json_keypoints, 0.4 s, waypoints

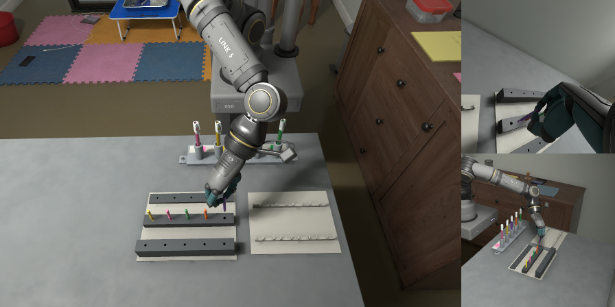R 560 -56 94, 7 -7 -100, 67 -74 9, 0, tips 14 30 90, 16 45 92, 5 36 59. Base. Camera 839 -30 602, -62 -1 -79, 0 100 -2
{"arm": {"points": [552.2, -48.0, 213.4, 553.5, -48.7, 93.0, 566.9, -63.5, 94.9], "thumb": [14.3, 30.0, 90.1], "index": [15.7, 44.9, 91.8], "middle": [5.0, 36.3, 58.7]}, "base": [0.0, 0.0, 0.000]}

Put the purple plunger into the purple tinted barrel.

{"arm": {"points": [429.9, -24.5, 315.5, 431.6, -25.3, 195.1, 445.8, -39.2, 197.0], "thumb": [14.4, 32.1, 89.4], "index": [15.7, 42.9, 90.8], "middle": [4.9, 36.5, 59.1]}, "base": [0.1, 0.0, 0.000]}
